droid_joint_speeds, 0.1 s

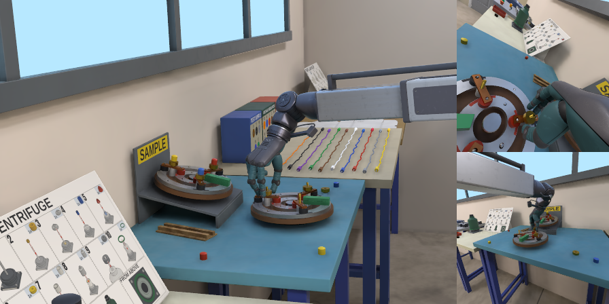R joints 24 84 213 37 -78 -86, 729 -187 923, 1 -1 -100, 57 82 -1, 28, tips 14 26 122, 24 69 123, 6 68 123, -8 31 78, -18 32 70. Torso joints 700. Base. Camera 368 1379 1369, 28 -94 -21, -96 -27 -4

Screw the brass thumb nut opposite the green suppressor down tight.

[-0.08, 0.03, 0.202, -0.22, -1.10, -1.48, 0.69, 0.000, 0.000, 0.000, 0.000, 0.000, 0.000, 0.000, 0.000, 0.000, 0.000, 0.000, 0.000, 0.000, 0.000, 0.000, 0.000, 0.000, 0.000, 0.00]
